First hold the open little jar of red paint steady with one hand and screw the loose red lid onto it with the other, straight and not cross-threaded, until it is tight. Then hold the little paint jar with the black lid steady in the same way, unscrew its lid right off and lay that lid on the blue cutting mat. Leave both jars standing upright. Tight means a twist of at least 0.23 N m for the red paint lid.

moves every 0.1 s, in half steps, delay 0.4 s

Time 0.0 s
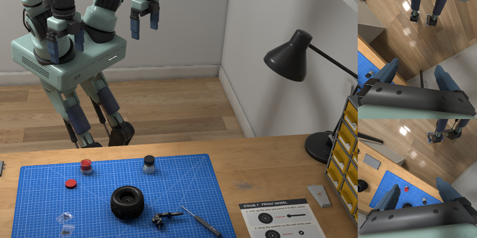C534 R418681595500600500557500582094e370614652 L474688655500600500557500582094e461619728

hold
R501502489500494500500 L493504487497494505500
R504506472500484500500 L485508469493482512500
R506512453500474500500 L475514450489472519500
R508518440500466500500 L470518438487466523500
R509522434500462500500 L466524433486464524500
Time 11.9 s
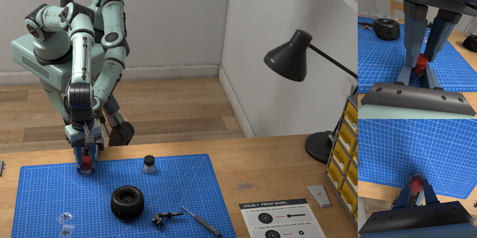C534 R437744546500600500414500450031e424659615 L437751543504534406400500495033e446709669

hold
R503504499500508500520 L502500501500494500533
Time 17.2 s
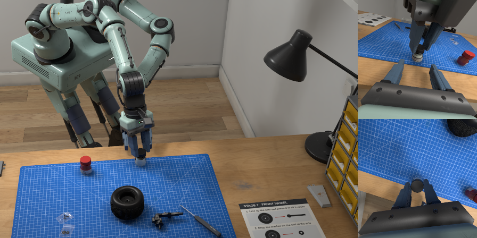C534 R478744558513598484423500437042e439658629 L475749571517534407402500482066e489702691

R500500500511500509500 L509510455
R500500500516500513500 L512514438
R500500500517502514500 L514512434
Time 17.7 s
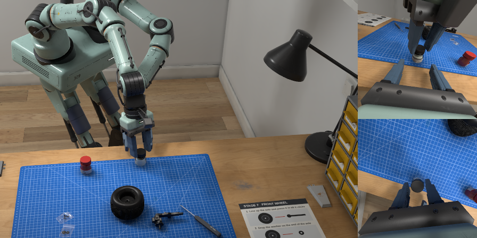C534 R478744558512598486423500437041e439659629 L476749569517534407402500482066e488703691

R497500501513500510500 L504502477
R499500502
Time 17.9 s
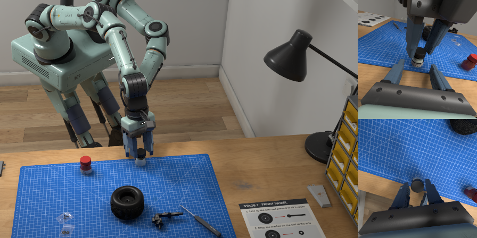C534 R478744558508599491423500437041e439662627 L477750563517534407402500482066e484704687

R500500500502500501500 L501500498
R502502501500500500460 L502498501500500500460
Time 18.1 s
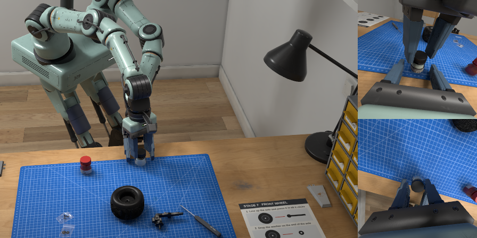C534 R478744558503600496422500437041e439668624 L478751558517534407402500482066e479705683

R500500500500500500460 L500500500500500500460
R500500500500500500468 L500500500500500500460
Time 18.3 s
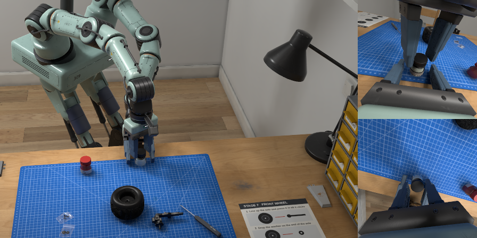C534 R478744558500600500422500437041e438673621 L478751556517534407402500482066e476706681

L500500500500500500466
hold
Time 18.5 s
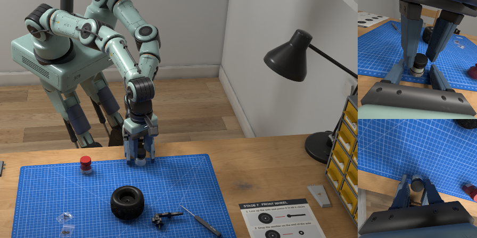C534 R478744558500600500422500437040e438674620 L478751556517534407402500482066e475706681

hold
R500500500500488500500
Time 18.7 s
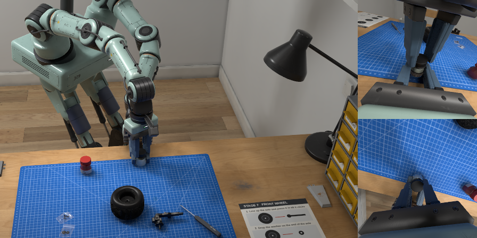C534 R478744558500600500422500437031e438674620 L478751556517534407402500482033e475706681

R500500500500476500500
R500500500500458500500
R498500499500440500500
R498500499500420500500
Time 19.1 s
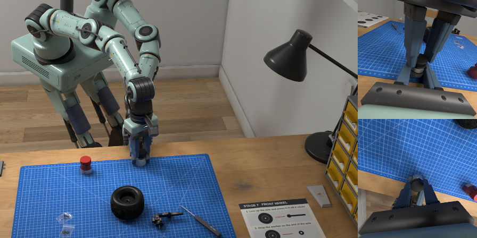C534 R478744558500600500422500437031e438674620 L478751556517534407402500482033e475706681

R500500500500406500500
R500500500500388500500
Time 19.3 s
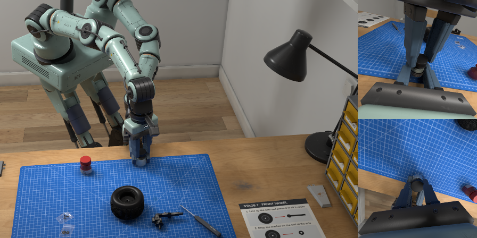C534 R478744558500600500425500434031e438674620 L479751556518534408402500480033e475706681

R500498500500376500500
R500498500500370500500
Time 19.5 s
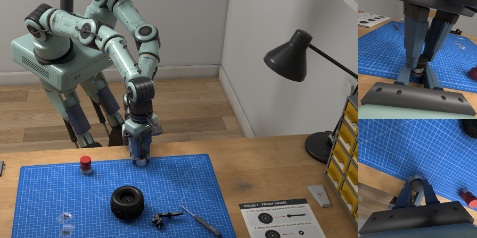C534 R478744558500600500435500424031e437674620 L478751556519534408402500480033e475706680

R500498500500368500500
R500500500500366500500e496498500
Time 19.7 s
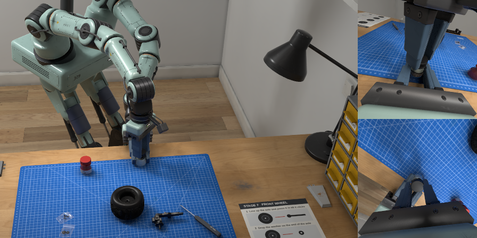C534 R478744558500600500458500409031e437673619 L478751556518534408402500481033e475706680

R500498500500366500500
R500498500500366500500
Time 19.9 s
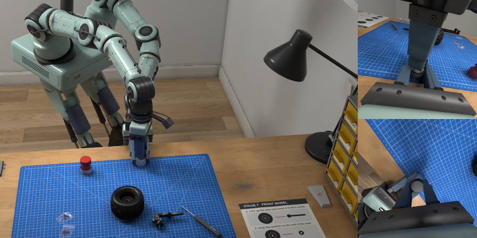C534 R478744558500600500493500400031e436673619 L478751556517534407402500482033e475706681

R500498500500366500500
R500500500500366500500
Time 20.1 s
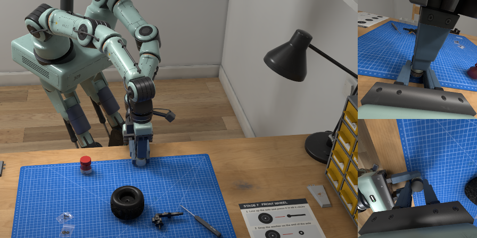C534 R478743558500600500532500405031e436672619 L478751556517534407402500482033e475706681

R500500500500366500500
R500500500500366500500
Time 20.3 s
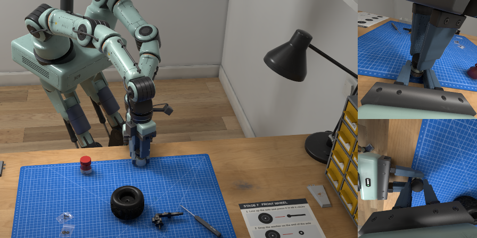C534 R478743558500600500567500426031e435672619 L478751556517534407402500482033e475706681

R500498500500366500500
R500498500500366500500
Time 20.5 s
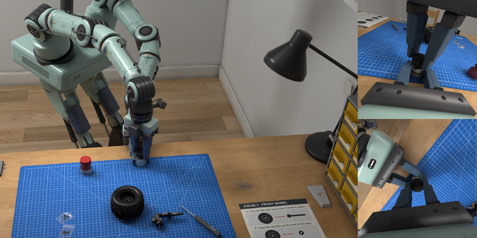C534 R478743558500600500591500459031e435672618 L478751556517534407402500482033e475706681

R500500500500366500500
R500500500500366500500
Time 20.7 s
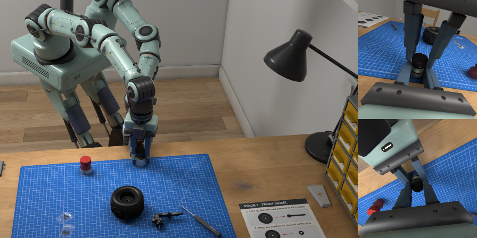C534 R478743558500600500600500498031e434671617 L478751556517534407402500482033e475706681

R500500500500366500500
R500500500500366500500
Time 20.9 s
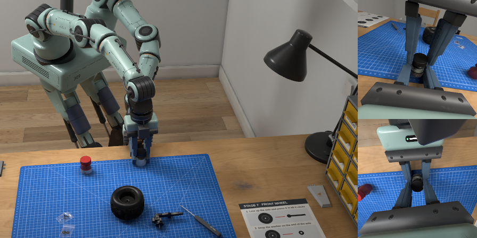C534 R478743558500600500593500538031e433671617 L478751556517534407402500482033e475706681

R500500500500366500500
R500500500500366500500
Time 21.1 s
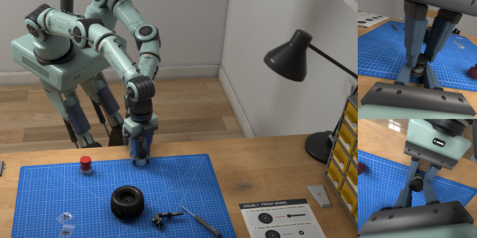C534 R478743558500600500570500571031e432671616 L478751556517534407402500482033e475706681

R500498500500368500500
R500498500500368500500
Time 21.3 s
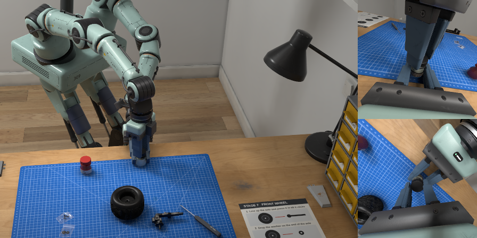C534 R478743558500600500536500593031e431671615 L478751556517534407402500482033e475706681

R500498500500366500500
R500500500500366500500
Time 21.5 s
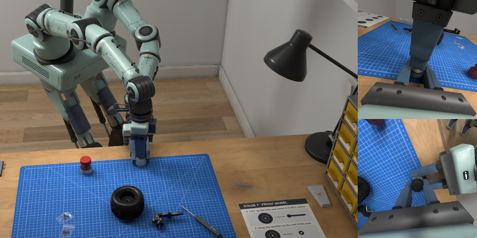C534 R478743558500600500496500600031e431671615 L478751556517534407402500482033e475706681

R500500500500366500500
R500500500500366500500e497500501
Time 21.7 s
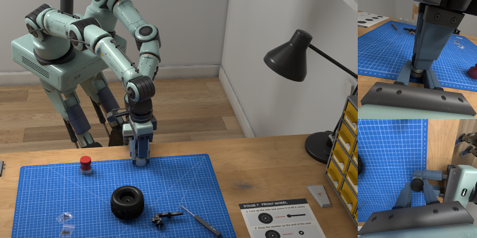C534 R478743558500600500457500590031e430671614 L478751556517534407402500482033e475706681

R500498500500370500500
R500500500500392500500
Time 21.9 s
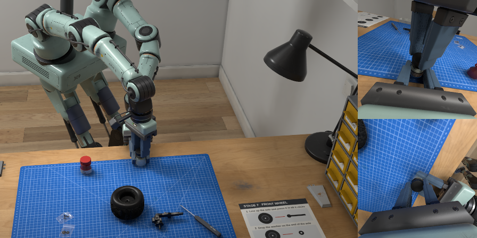C534 R478743558500600500425500566031e429671613 L478751556517534407402499482033e475706681

R500500500500418500500
R500500500500438500500
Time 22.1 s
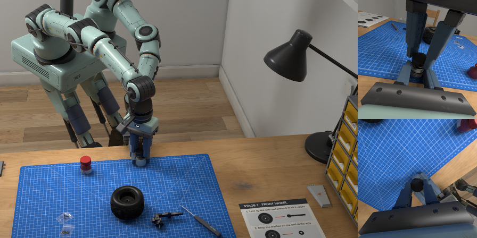C534 R478743558500600500405500531031e429671613 L478751556517534407402500482033e475706681

R500500500500444500500
R499500502500448500500e485502490
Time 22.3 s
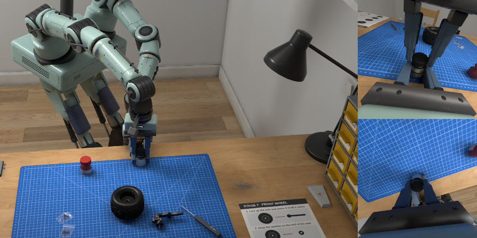C534 R478743558500600500400500492031e429671613 L478751556517534407402500482033e475706681

R501502503500458500500e477508483
R499500502500472500500e473512478
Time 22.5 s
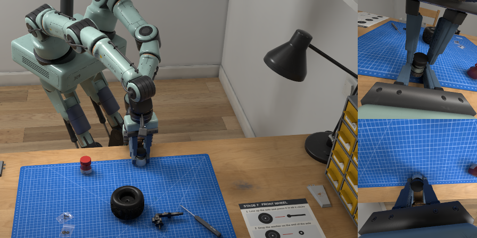C534 R478743558500600500407500464031e428672613 L478751556517534407402500482033e475706681

R501502503500480500500e475518479
R501502503500482500500e478520478
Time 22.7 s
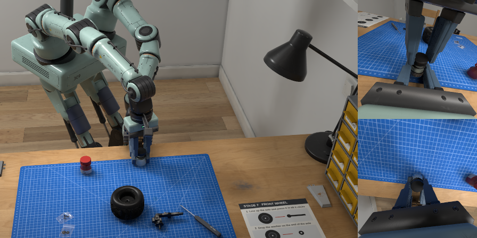C534 R478743558500600500414500449031e428672612 L478751556517534407402500482033e475706681

R503502504502480501500e477532480
R503504506502480501500e479540479
